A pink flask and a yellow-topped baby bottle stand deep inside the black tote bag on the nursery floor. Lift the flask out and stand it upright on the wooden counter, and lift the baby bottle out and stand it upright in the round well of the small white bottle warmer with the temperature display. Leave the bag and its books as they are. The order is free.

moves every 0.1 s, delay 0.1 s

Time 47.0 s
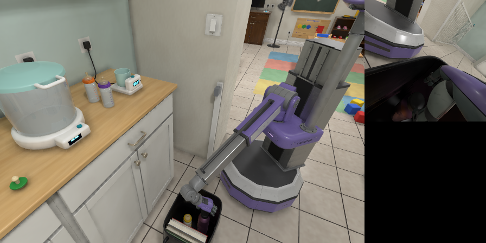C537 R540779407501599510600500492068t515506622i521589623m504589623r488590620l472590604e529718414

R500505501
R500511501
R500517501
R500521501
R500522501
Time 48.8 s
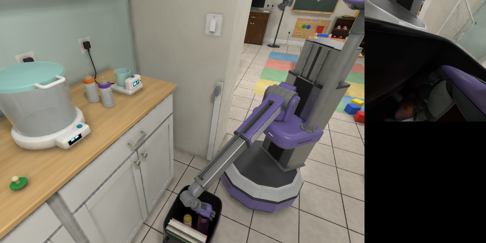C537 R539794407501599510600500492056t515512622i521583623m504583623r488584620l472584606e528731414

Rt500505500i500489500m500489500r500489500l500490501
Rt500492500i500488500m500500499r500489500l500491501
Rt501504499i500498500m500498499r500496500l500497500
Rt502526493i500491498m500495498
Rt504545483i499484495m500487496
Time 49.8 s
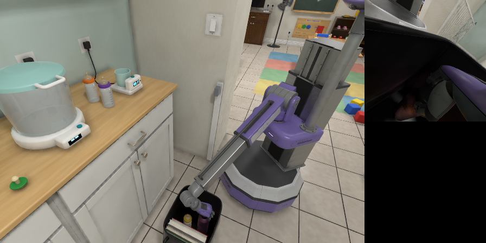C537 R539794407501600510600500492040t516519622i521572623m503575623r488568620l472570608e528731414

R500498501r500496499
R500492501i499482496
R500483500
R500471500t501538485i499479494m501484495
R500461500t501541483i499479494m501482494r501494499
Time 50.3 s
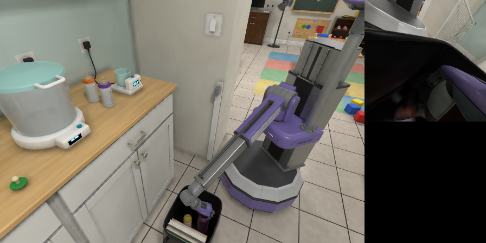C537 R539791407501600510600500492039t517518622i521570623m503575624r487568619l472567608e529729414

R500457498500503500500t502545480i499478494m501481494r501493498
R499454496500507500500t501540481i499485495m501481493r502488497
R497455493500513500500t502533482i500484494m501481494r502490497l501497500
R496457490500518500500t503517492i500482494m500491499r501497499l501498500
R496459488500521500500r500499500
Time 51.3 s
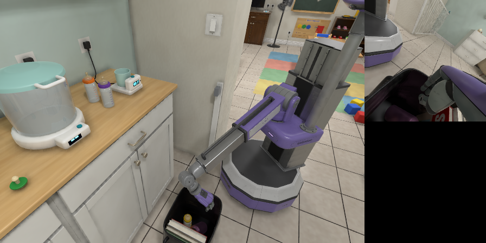C537 R537756402504599510591500459012t515535622i521562622m504561623r487562620l472564608e528698418

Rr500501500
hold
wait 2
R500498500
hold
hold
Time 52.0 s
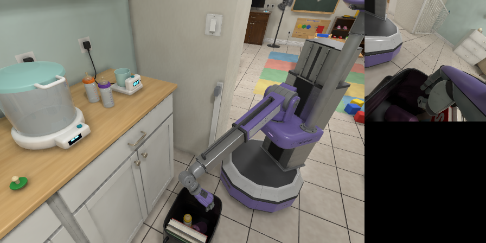C537 R537756401504599510591500459015t515533622i521563622m504563623r488563620l473565608e528698418

R498507499499501501500t500496500i500503501m500504500r500503500l500504500
R496516497497502503500t500493500i500507501m500507500r500507500l500507500
R493528493496503505500t500490500i500510500m500510500r500510500l500509500
R490536490495504507500t500489500i500511500m500511500r500511500l500510500
R489543488494505508500t500488500i500511499m500511500r500511500l500509499
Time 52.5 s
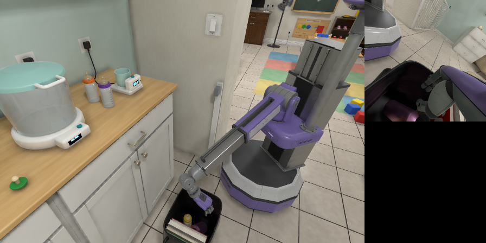C537 R535765399499600506590503456031t515525622i521571624m504571623r488571620l472573608e528703419

R489543489493505508500t500488500i500511499m500511500r500511500l500511498
R490539490494504508500t500488500i500511500m500511500r500511500l500510498
R492531492495503507500t500488500i500511500m500511500r500511500l500509498
R494522494496502505500t500489500i500511499m500511500r500512500l500509497
R496515496497501504500t500489500i500510498m500512500r500511500l500508497
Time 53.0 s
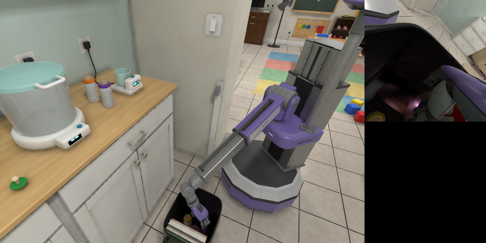C537 R529786393487599496586510449069t515505622i521590623m504589623r488590620l472589604e528722419

R498507498t500490500i500510498m500511500r500511500l500508497
Rl500507497
hold
hold
hold
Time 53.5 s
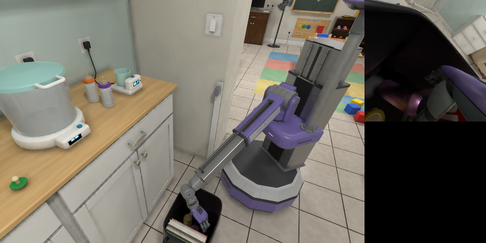C537 R529788392485599495585511449089t515496622i521599620m504600623r488601620l472598600e529724419

R500501500
R500508500e499509500
R500516501e500517500
R500521501e500522500
R500520500e500522501
R500515500e500517501
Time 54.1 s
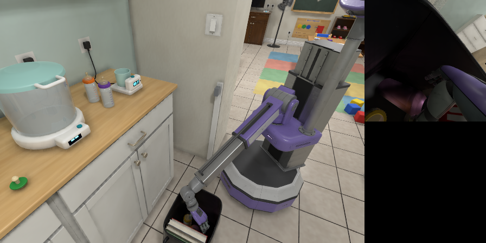C537 R529796392485599495585511449090t514495622i521599620m504600623r488601620l472598600e529732419

R500507500e500509500
hold
hold
hold
hold
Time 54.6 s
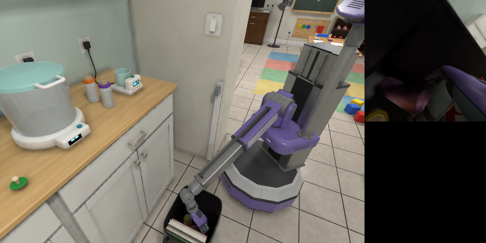C537 R529799392485599495585511449090t514495622i521599620m504600623r488601620l472598600e529734419

hold
R500504500
R499510500
R498515500
R498516500
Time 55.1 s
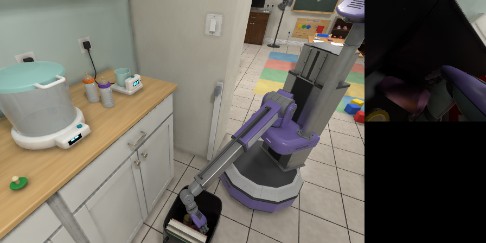C537 R528803392485599495585511449090t514495622i521599620m504600623r488601620l472598600e528738418

R498517499
R497516499
R497513500
R498510500
hold
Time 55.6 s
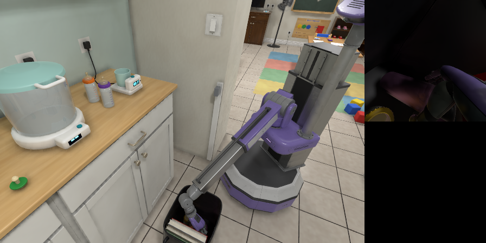C537 R527811392485599495585511449090t514495622i521599620m504600623r488601620l472598600e526745418

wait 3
Rt501501500i500498501m500499500l500499501
Rt501505500i500495501m500496500r500496500l500496502
Rt500508500i500492502m500493500r500493500l500494503
Rt500510500i500491502m500490500r500490499l500492503
Rt500511500i500492502m500489500r500490499l500491503
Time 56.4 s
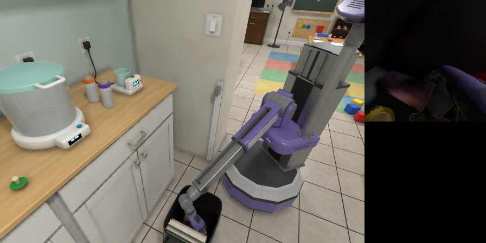C537 R527812392485599495585511449079t515501622i521593622m504595623r488596620l472594602e526746418

Rt500510500i500491501m500489500r500490500l500491503
Rt500508500i500502500m500489500r500490500l500495502
Rt500499500m500489499r500489500l500495502
Rt500503500i499495500m500498499r500496500l500498501
Rt501523497i499484501m500494499
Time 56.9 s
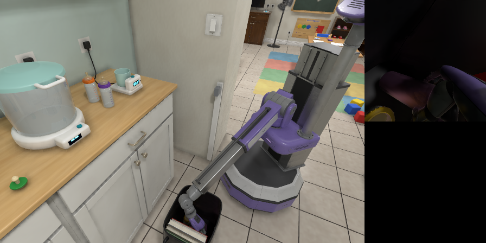C537 R527812392485599495585511449064t515508622i521590623m504584624r488582619l472584606e526746418

Rt503544489i499474500m500491498
Rt503546486i500475499m500488498
Rt504546484i500471496m501483496r500492499l500499500
Ri499469496m501481496l500496501
hold
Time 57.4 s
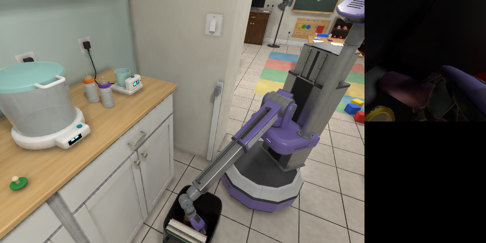C537 R527811392485599495585511449059t516512622i521587623m504584623r487581620l472582606e526745418

Rt503545484r501491499
hold
hold
hold
hold
R501500500
